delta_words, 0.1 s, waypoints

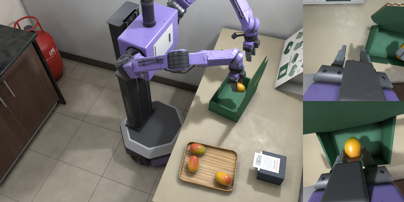R 363 1325 1085, 18 98 -6, -55 4 -83, 50. L 463 1291 1267, 16 98 -10, -56 0 -83, 45. Base. Camera 2251, -6 79 60, 100 7 0

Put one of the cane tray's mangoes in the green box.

R right 35 down 19 away 37 tipright 1 close 2 L near 1 tipaway 0 B500500500
